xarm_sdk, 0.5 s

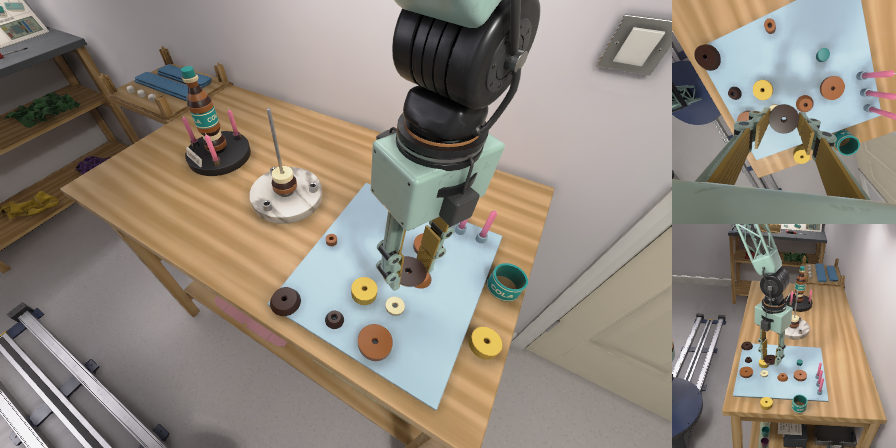R 663 -232 118, 0 -2 -100, 87 -50 1, 55. Camera 365 -294 567, 53 36 -76, 53 -85 -3
arm.set_servo_cartesian([663.2, -231.7, 117.8, 179.5, 0.8, 59.9])
arm.set_gripper_position(267)

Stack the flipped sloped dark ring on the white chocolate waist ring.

arm.set_servo_cartesian([694.5, -128.0, 176.0, 179.9, 0.1, 60.0])
arm.set_gripper_position(245)
